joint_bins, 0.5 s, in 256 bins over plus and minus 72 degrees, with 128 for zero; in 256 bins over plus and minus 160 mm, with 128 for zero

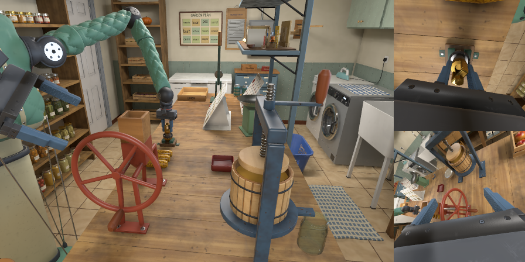R joints 77 54 -67 116 -93 50 32, 783 -112 486, 42 69 -59, 58 -70 -41, 110. L joints 7 109 -56 120 -98 38 -51, 379 681 96, 0 0 -100, -96 -28 0, 35. Torso joints 882. Base. Camera 1234 -358 650, -49 78 -39, 85 53 -1

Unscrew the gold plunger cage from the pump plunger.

128 128 128 128 128 128 128 255 132 127 125 128 126 131 231 57 128 128 128 128
